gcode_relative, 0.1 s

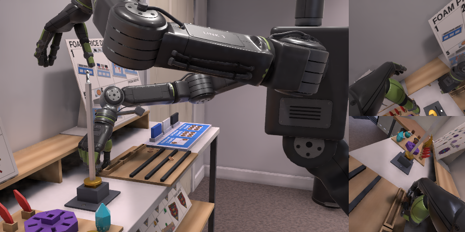R 549 92 4, 0 0 -100, 3 100 0, 5, tips 18 32 107, 18 60 108, 7 44 70, -10 40 62, -21 40 56. L 563 192 324, 0 0 -100, -100 0 0, 96, tips 15 12 123, 21 -106 124, 4 -106 125, -13 -107 122, -28 -104 102. Base. Camera 45 958 395, 30 -93 -22, -95 -31 1

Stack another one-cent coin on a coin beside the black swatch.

T1 G91 G1 X0.0 Y-0.2 Z2.0 A0.0 B0.0 C0.0 S0.0
T1 M100 (middle) 0.0 0.1 -1.7
T1 M100 (ring) 0.1 0.0 -1.7
